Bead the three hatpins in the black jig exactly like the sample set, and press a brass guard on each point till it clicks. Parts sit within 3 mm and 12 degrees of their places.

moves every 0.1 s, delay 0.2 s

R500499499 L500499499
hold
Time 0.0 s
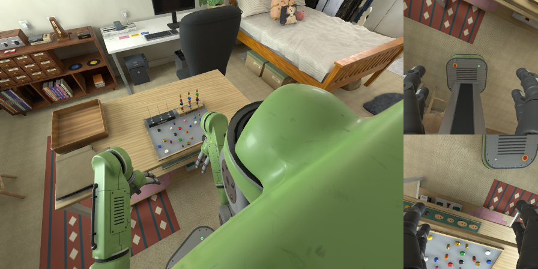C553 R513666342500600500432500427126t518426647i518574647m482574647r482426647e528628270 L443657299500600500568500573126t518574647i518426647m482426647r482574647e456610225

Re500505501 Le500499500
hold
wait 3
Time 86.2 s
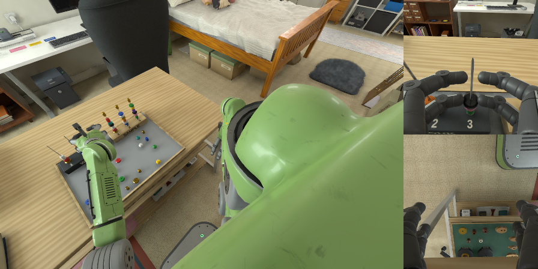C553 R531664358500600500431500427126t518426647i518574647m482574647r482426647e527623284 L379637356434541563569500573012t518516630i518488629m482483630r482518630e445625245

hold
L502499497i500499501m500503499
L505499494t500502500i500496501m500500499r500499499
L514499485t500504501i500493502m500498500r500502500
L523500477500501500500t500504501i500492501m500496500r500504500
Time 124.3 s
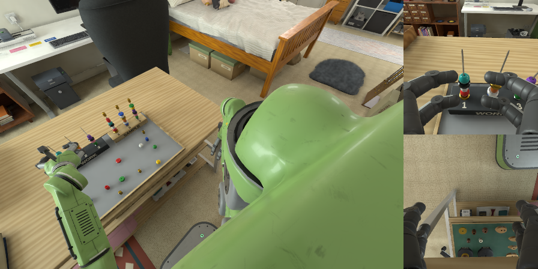C553 R531664358500600500431500427126t518426647i518574647m482574647r482426647e527623284 L369633330434541563569500572033t518525631i518476631m482477630r482523630e447631227

L546508520499502498500
L544508521499502498500
L543508522498502498500
L543508523498502498500
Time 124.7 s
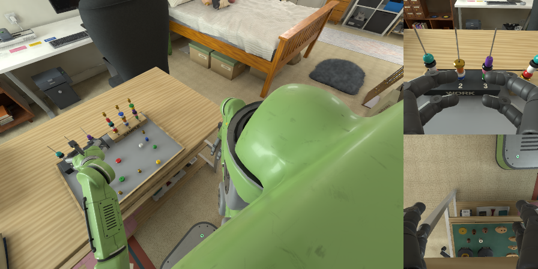C553 R531664358500600500431500427126t518426647i518574647m482574647r482426647e527623284 L389636337436544563570501571033t518525631i518476631m482476630r482524630e452631227

L543510523499503498500
L542511523499503498500
L541512523498502498500
L537513521
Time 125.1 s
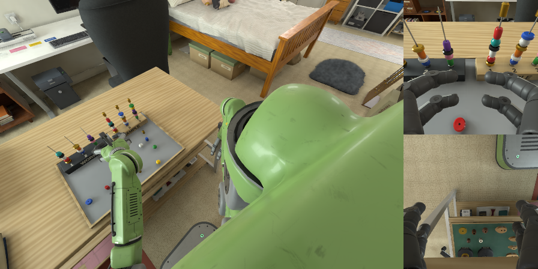C553 R531664358500600500431500427126t518426647i518574647m482574647r482426647e527623284 L410641349440548564573501568033t518525631i518476631m482476630r482524630e457630235

L531514517499501499500
L521513511
L511511505
L504506501
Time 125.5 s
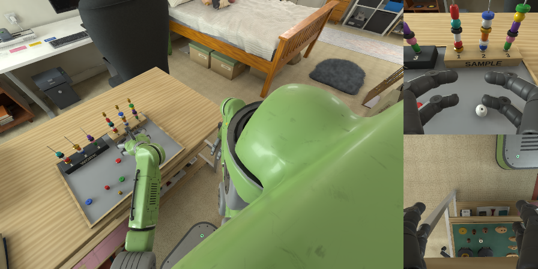C553 R531664358500600500431500427126t518426647i518574647m482574647r482426647e527623284 L424647357441550563574501568033t518525631i518476631m482476630r482524630e460628241

hold
hold
hold
hold
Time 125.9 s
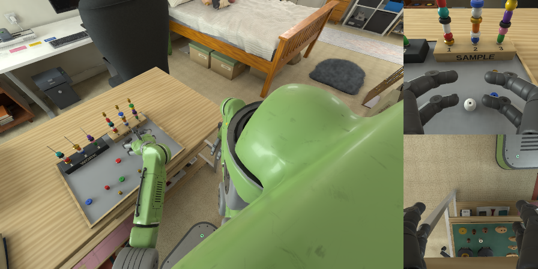C553 R531664358500600500431500427126t518426647i518574647m482574647r482426647e527623284 L427650359442550564574501567033t518525631i518476631m482476630r482524630e461628242

L499507499t500494500i500505500m500504500r500496500
L499514500t500493500
L499514499i500505500m500505500r500495500
L500510499i500505500m500505500r500495500
L500505499t500499500i500505500m500505500r500495500
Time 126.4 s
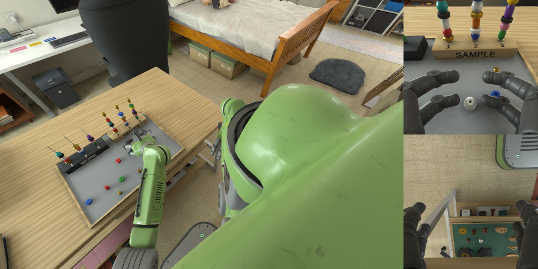C553 R531664358500600500431500427126t518426647i518574647m482574647r482426647e527623284 L427653359442551564574501567026t518520631i518479631m482478630r482521630e461628242

Lt500498500i500505500m500505500r500496500
Lt500497500i500503500
Lt500501499i500501499m500501499r500499499
Lt500500499i500503498m500504498r500496498
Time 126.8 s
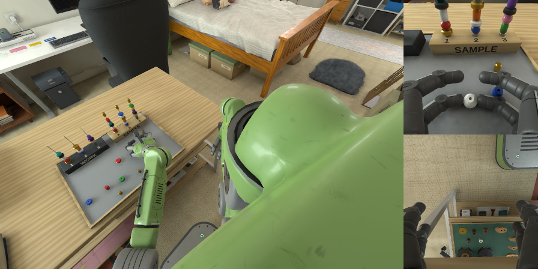C553 R531664358500600500431500427126t518426647i518574647m482574647r482426647e527623284 L427656359442550564574501567017t518517631i518484631m482483630r482517631e461629242

hold
Lt500498499i500504498m500505498r500494498
Li500503499
hold
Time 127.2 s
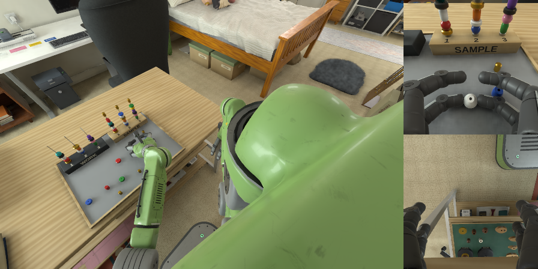C553 R531664358500600500431500427126t518426647i518574647m482574647r482426647e527623284 L427656359442551564574501567014t518517630i518487629m482484630r482516630e461629242

L500496498
L500490498
L498478498
L494467496
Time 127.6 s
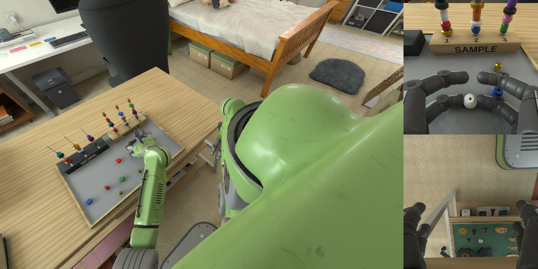C553 R531664358500600500431500427126t518426647i518574647m482574647r482426647e527623284 L427655359442551564574501567009t518515629i518490628m482484630r482516630e461629242

L486462491500499500500
L477460487
L470462484500498500500
L465466482
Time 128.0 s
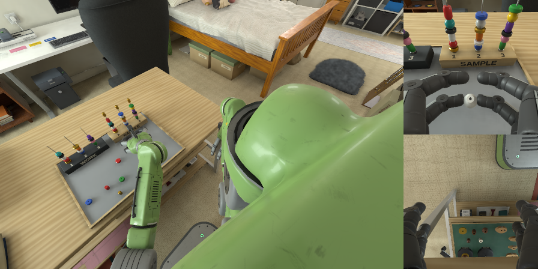C553 R531664358500600500431500427126t518426647i518574647m482574647r482426647e527623284 L424643357441550564574501568009t518515629i518490628m482484630r482516630e460627241

L462469481500498500500
L461472480500497500500
L460476481500497500500
L458478482
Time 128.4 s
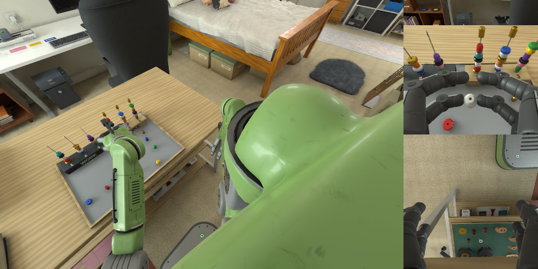C553 R531664358500600500431500427126t518426647i518574647m482574647r482426647e527623284 L409628350440551562572500569009t518515629i518490628m482484630r482516630e455625240

L455480483500498501500
L455482484
L459486489500498500500
L463491494
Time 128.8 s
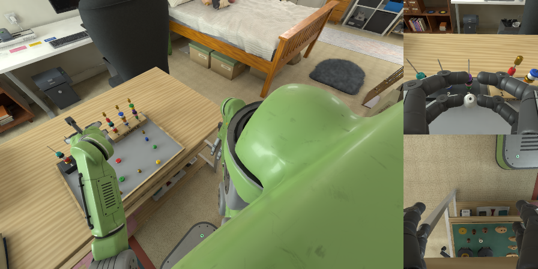C553 R531664358500600500431500427126t518426647i518574647m482574647r482426647e527623284 L390619342438551560570501571009t518515629i518490628m482484630r482516630e449623239

L474495499
L486499502
L494500502
hold
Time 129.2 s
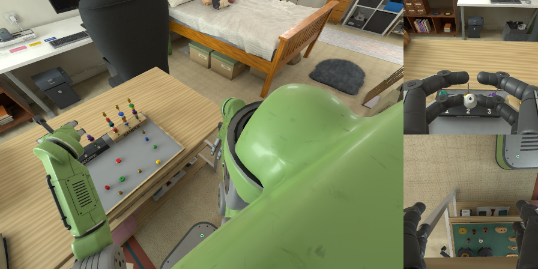C553 R531664358500600500431500427126t518426647i518574647m482574647r482426647e527623284 L375615340438551559569501572009t518515629i518490628m482484630r482516630e442620242

hold
L501499498
hold
hold
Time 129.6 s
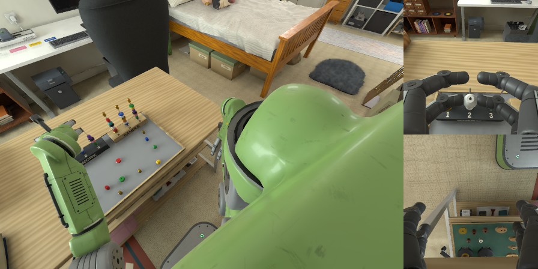C553 R531664358500600500431500427126t518426647i518574647m482574647r482426647e527623284 L373615341437551559569501572009t518515629i518490628m482484630r482516630e441620242

L495499503
L491500508
L490500509
L491501507
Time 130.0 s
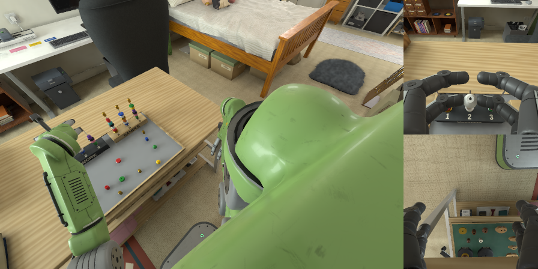C553 R531664358500600500431500427126t518426647i518574647m482574647r482426647e527623284 L371615342437551559569501572009t518515629i518490628m482484630r482516630e441619243

L494501504
L497502501
L499502499
L500502499
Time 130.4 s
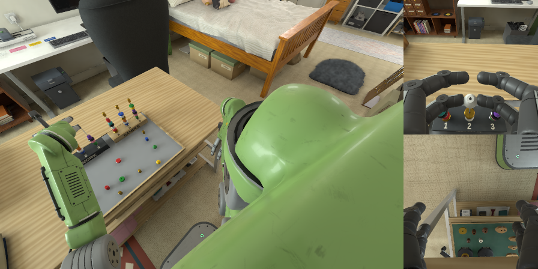C553 R531664358500600500431500427126t518426647i518574647m482574647r482426647e527623284 L368616345437551559569501573009t518515629i518490628m482484630r482516630e438617246

L501503499
L501505499501500501500
L500509498504500503500
L501515498506500506500
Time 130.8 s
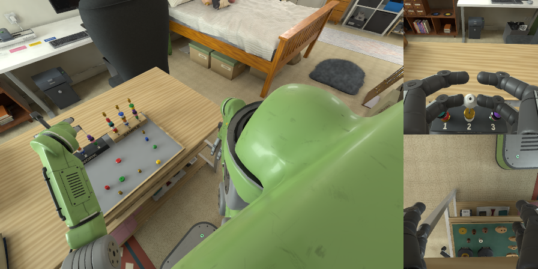C553 R531664358500600500431500427126t518426647i518574647m482574647r482426647e527623284 L368617346437550559569501573009t518515629i518490628m482484630r482516630e439618246

L501525498505500506500
L501531498503500503500
L501526498502500501500
L500517499
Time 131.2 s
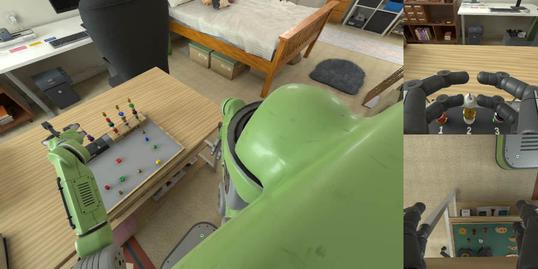C553 R531664358500600500431500427126t518426647i518574647m482574647r482426647e527623284 L368628345434542562569500573009t518515629i518490628m482484630r482516630e442625240

L500508499
hold
hold
hold
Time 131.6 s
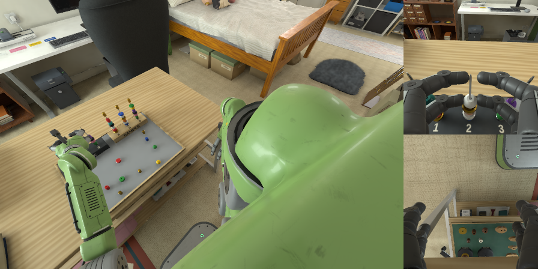C553 R531664358500600500431500427126t518426647i518574647m482574647r482426647e527623284 L368632345434541563569500573009t518515629i518490628m482484630r482516630e442626239

L502499497t500501501i500498501m500503499r500497499
L505499494t500504501i500493502m500499500r500501499
L513499488t500508501i500488502m500493500r500507500
L521499482t500508501i500487502m500492500r500509500
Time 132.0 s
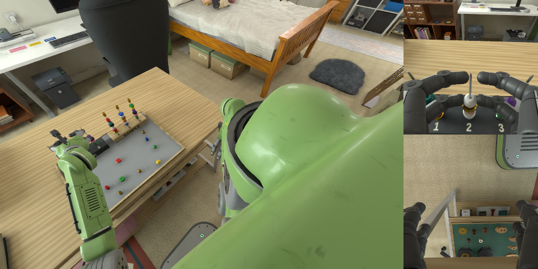C553 R531664358500600500431500427126t518426647i518574647m482574647r482426647e527623284 L369632345434541563569500573010t518516629i518489628m482484630r482516631e443626239

L532501483499501500500i500491501
L541503487499502499500r500504500
L548504492499502499500
L551506495498503499500
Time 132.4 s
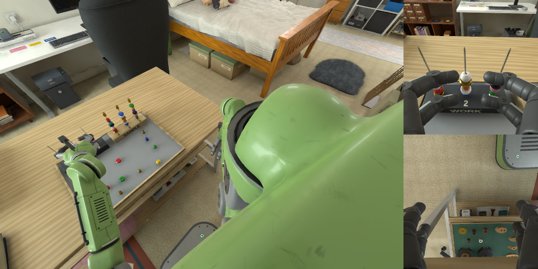C553 R531664358500600500431500427126t518426647i518574647m482574647r482426647e527623284 L380633339435542563570501572031t518524630i518476631m482477630r482524631e448629232

L552507497498504499500
L552507498499504498500
L552507499499503498500
L552508499498504498500
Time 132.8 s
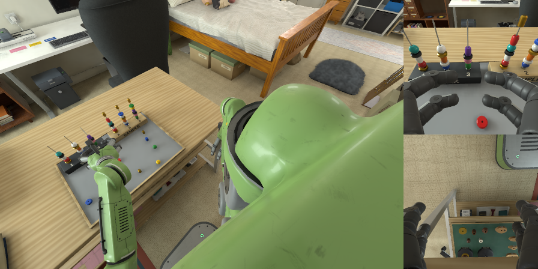C553 R531664358500600500431500427126t518426647i518574647m482574647r482426647e527623284 L402636337438544565573501568033t518524631i518475631m482476631r482524630e455632225

L552510500498504498500
L552510501498504498500
L551511501499504498500
L549513500499503499500
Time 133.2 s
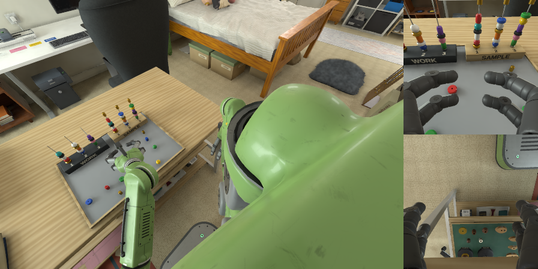C553 R531664358500600500431500427126t518426647i518574647m482574647r482426647e527623284 L426640337443548567577501564033t518524631i518475631m482476631r482524630e459633221

L545514500499503499500
L538515501
L524513500499501499500
L512511499
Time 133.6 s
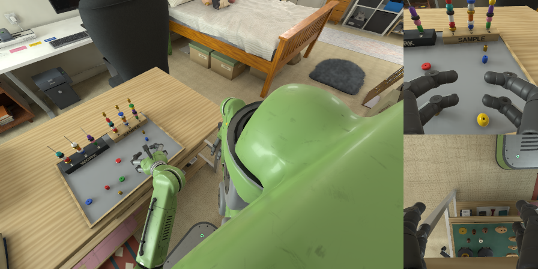C553 R531664358500600500431500427126t518426647i518574647m482574647r482426647e527623284 L448647338447549569579501561033t518524631i518475631m482476631r482524630e463633222

L504505499
hold
hold
hold
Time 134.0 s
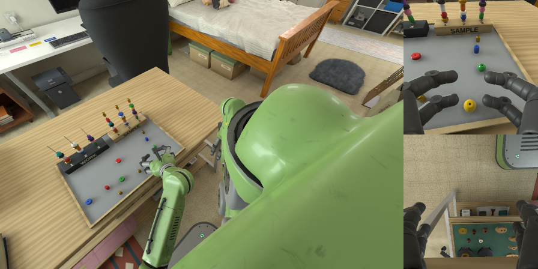C553 R531664358500600500431500427126t518426647i518574647m482574647r482426647e527623284 L451650338447550569580501561033t518524631i518475631m482476631r482525630e464634222

hold
L500507499t500493500i500505500m500505500r500495500
L500515498r500490500
L499515498t500494500i500505500m500505500r500495500
L500510499i500505500m500505500r500495500
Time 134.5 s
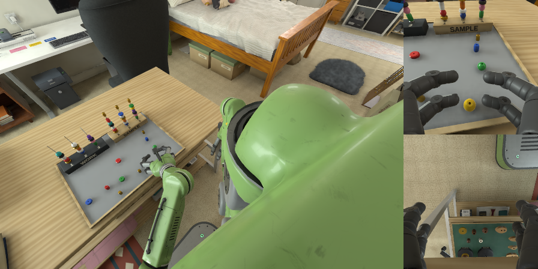C553 R531664358500600500431500427126t518426647i518574647m482574647r482426647e527623284 L451652338447550569580501560028t518521631i518477631m482478631r482522630e464634222

L500505499i500505500m500505500r500497500
Lt500499500i500505500
Lt500497500i500503500m500501500r500499500
Lt500500499i500502498m500503498r500497498
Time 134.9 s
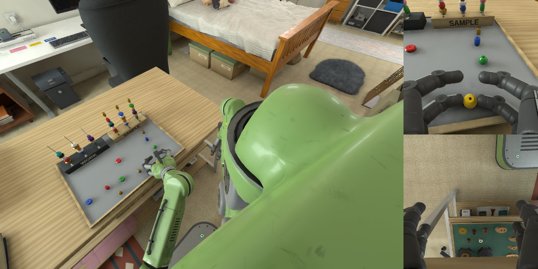C553 R531664358500600500431500427126t518426647i518574647m482574647r482426647e527623284 L451656338447550569580501560018t518517631i518483631m482483631r482516631e464635221

Li500502498m500504498r500496498
Lt500499499i500504498m500506498r500494498
hold
hold
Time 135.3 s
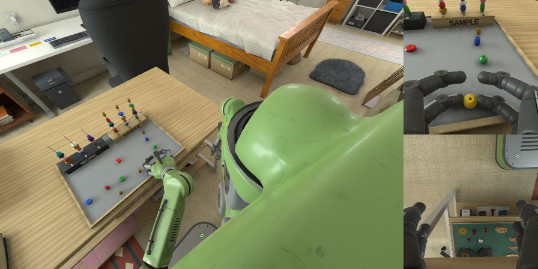C553 R531664358500600500431500427126t518426647i518574647m482574647r482426647e527623284 L451656337448550569580501560014t518516630i518486629m482484630r482516630e464635221

L500496499i500501500
L500491499t500500501i500497502m500501500r500499500
L497479499
L493468499i500497502m500502500
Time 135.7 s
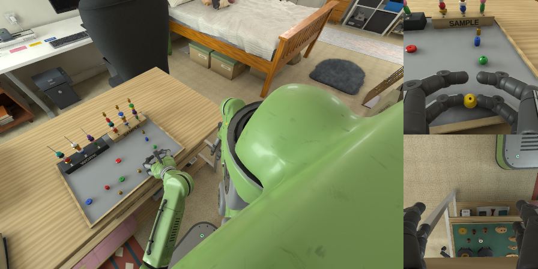C553 R531664358500600500431500427126t518426647i518574647m482574647r482426647e527623284 L451655337448550569580501560009t518514630i518489629m482484631r482515631e464634221

L484462501500498500500r500498499e499496508
L473460502500497500500m500503499r500497499e498495511
L466463503500497500500e496493512
L461467503500497500500m500504498e494492513
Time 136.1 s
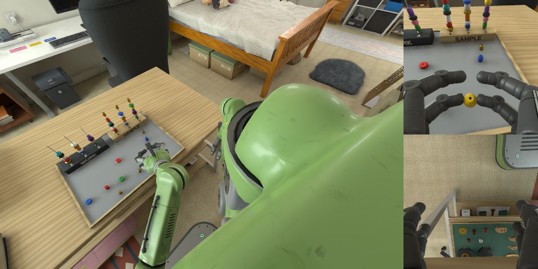C553 R531664358500600500432500427126t518426647i518574647m482574647r482426647e526623284 L444639338446551568579501562013t518515631i518486631m482484632r482516631e463632224

L458471503501496500500r500497499e492493514
L457474504501496500500r500496499e491493516
L456477505500496500500m500504498
L454479505500496501500r500496498
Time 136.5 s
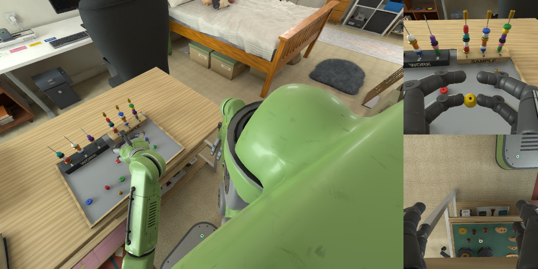C553 R531664358500600500431500427126t518426647i518574647m482574647r482426647e527623284 L428628340443550565576500565013t518515631i518486631m482484631r482516631e461630228

L454481506500496501500m500505498r500496498
L454483507500496500500
L453485509500497500500r500495498
L454487511501497500500m500505498
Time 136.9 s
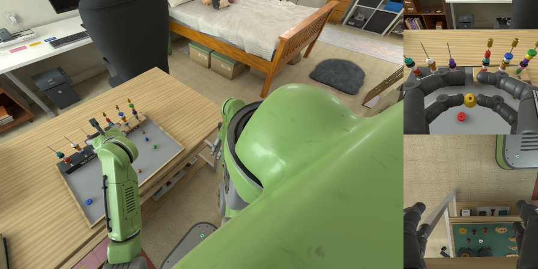C553 R531664358500600500431500427126t518426647i518574647m482574647r482426647e527623284 L408619343440551562572501570013t518515631i518486631m482484631r482516631e456626237

L459491512
L466495512500498500500m500506497
L476498510r500495497
L487499507
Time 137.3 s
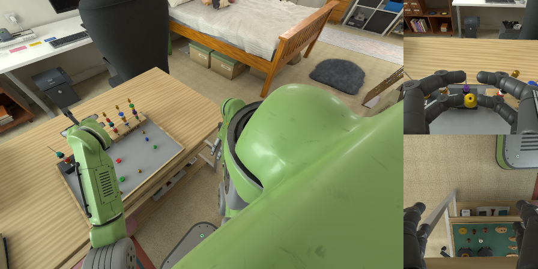C553 R531664358500600500431500427126t518426647i518574647m482574647r482426647e527623284 L389615349438551559569500572013t518515631i518486631m482484631r482516631e448620245

L495500502r500494497
Lm500506497
hold
Lm500507497
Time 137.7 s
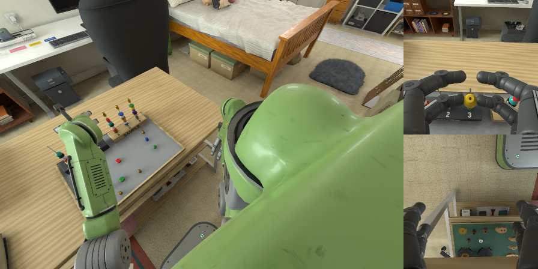C553 R531664358500600500431500427126t518426647i518574647m482574647r482426647e527623284 L383615351437551559568501573013t518515631i518486631m482484631r482515631e444618249

L500499500
L496500503
L492500507
L490500508m500507497r500493497
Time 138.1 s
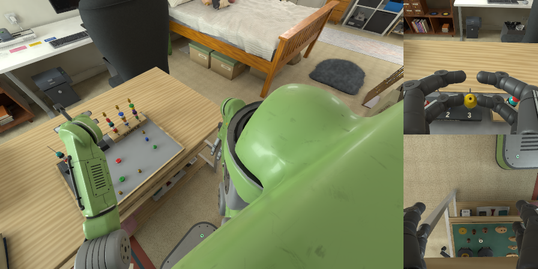C553 R531664358500600500431500427126t518426647i518574647m482574647r482426647e527623284 L383615352437551559568500573013t518515631i518486631m482485631r482515631e444618249

L491500507
L494501504
L497502501
L499502499m500508497
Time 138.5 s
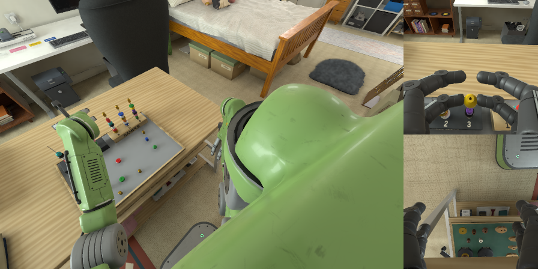C553 R531664358500600500431500427126t518426647i518574647m482574647r482426647e527623284 L379615356437551559568500573013t518515631i518486631m482485631r482515631e442616252

L500502499
L500503499
L500504499r500492497
L500508498
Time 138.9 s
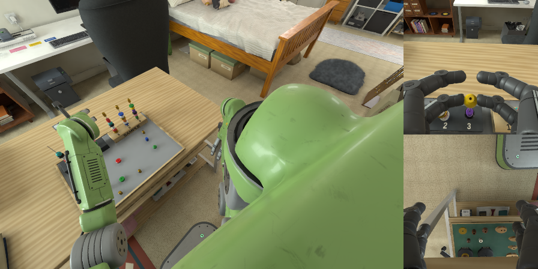C553 R531664358500600500431500427126t518426647i518574647m482574647r482426647e527623284 L378617356437551559568500573013t518515631i518486631m482485631r482515631e442616253

L500513498
L500519499m500508496
L500522499
L501518498
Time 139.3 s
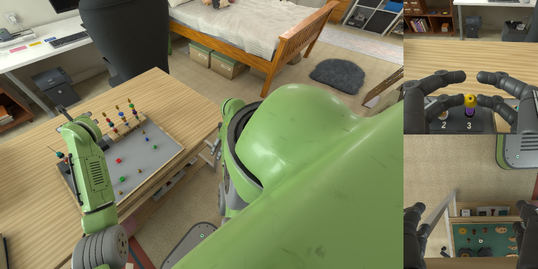C553 R531664358500600500431500427126t518426647i518574647m482574647r482426647e527623284 L378621356437551559568500573013t518515631i518486631m482485631r482515631e442617252

L501511498
L500504499r500492496
L500501499
hold
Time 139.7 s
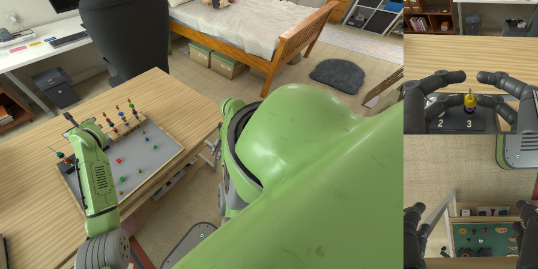C553 R531664358500600500431500427126t518426647i518574647m482574647r482426647e527623284 L379629356437551559568501573013t518515631i518486631m482485631r482515631e443620250

Lm500509495r500491496
hold
hold
hold
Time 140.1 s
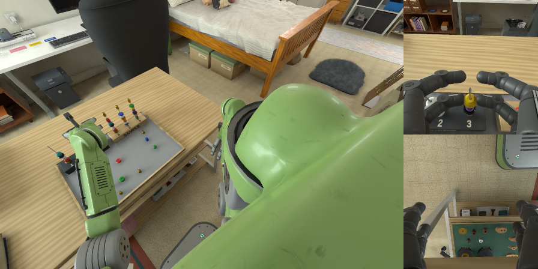C553 R531664358500600500431500427126t518426647i518574647m482574647r482426647e527623284 L379629356437551559568501573013t518515631i518486631m482485631r482515631e443620250

L500498498
hold
hold
L500499499
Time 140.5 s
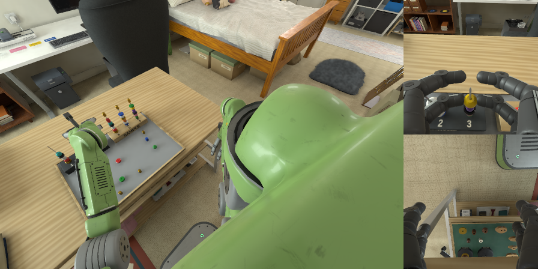C553 R531664358500600500431500427126t518426647i518574647m482574647r482426647e527623284 L378628356437551559568500573013t518515631i518486631m482485631r482515631e443620250

hold
L501499498t500505500i500494500m500503496r500496496
L503499496t500507500i500492500m500500496r500500496
L507499492m500499496r500501496
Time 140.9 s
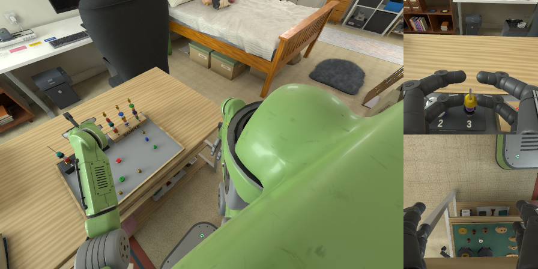C553 R531664358500600500431500427126t518426647i518574647m482574647r482426647e527623284 L378628356437551559568500573013t518515631i518486631m482485631r482515631e443620250

L514499486m500497498r500503498
L520501477500501501500m500496501r500504501
L523504468m500495503r500505503
L524509461500502500500m500496503r500505503
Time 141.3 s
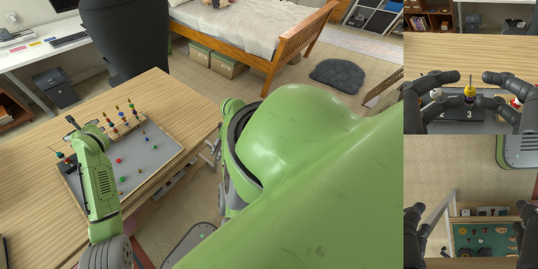C553 R531664358500600500431500427126t518426647i518574647m482574647r482426647e527623284 L383628352437551559569500573027t518521631i518478631m482483627r482517627e445622247

L522512458m500497502
L520514457500502500500
L520517457500503500500
L518518458
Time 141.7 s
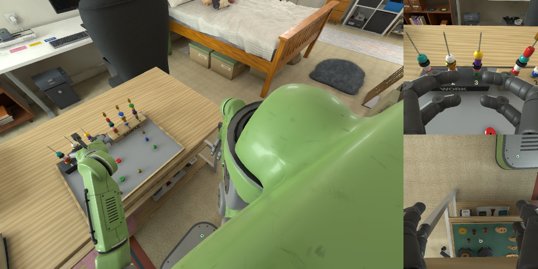C553 R531664358500600500431500427126t518426647i518574647m482574647r482426647e527623284 L393633335439550561571501571028t518522631i518478631m482479630r482522630e451629231

L517520458500502500500
L515522461500502500500
L512523467
L509521477500501500500
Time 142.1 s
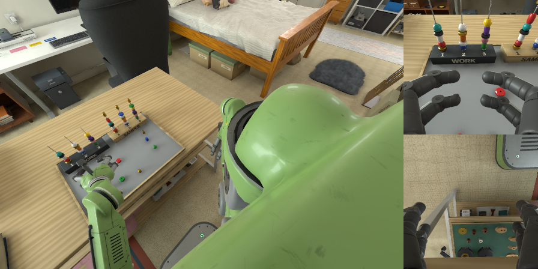C553 R531664358500600500431500427126t518426647i518574647m482574647r482426647e527623284 L401641317441550563574501568028t518522631i518478631m482478630r482522630e457634210

L505516488
L502510495
L500505498
hold
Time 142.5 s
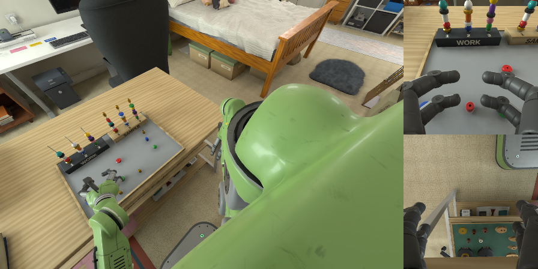C553 R531664358500600500431500427126t518426647i518574647m482574647r482426647e527623285 L404649309442550564574500567028t518522631i518478631m482478630r482522630e461635197

hold
hold
L501506499t500494500i500505500m500504500r500495500
L501513498r500490500
L500514498i500505500m500505500r500495500
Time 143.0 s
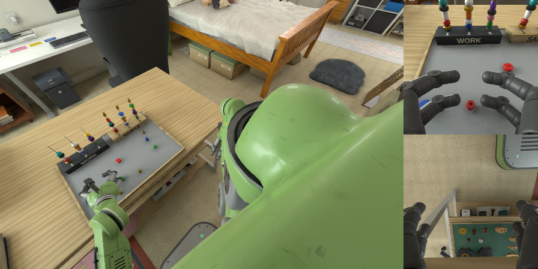C553 R531664358500600500431500427126t518426647i518574647m482574647r482426647e527623285 L404650309442550564574501567028t518522631i518478631m482478630r482522630e461635197

L500509499t500497500i500505500m500504500r500495500
L500505499i500505500m500504500r500497500
Lt500498500m500504500
Lt500502500i500501500m500501500r500499500
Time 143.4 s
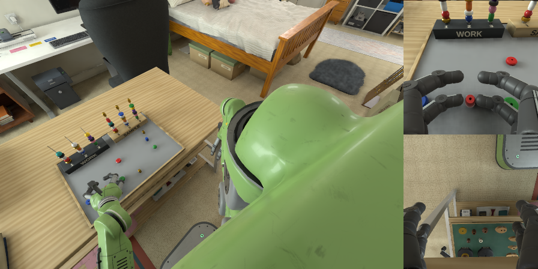C553 R531664358500600500431500427126t518426647i518574647m482574647r482426647e527623284 L404655309442550564574501567016t518516631i518484631m482483630r482515630e462636195

Lt500500499i500503498m500503498r500497498
Lm500503498
Lt500497499i500504498m500505498r500495498
Lm500504499
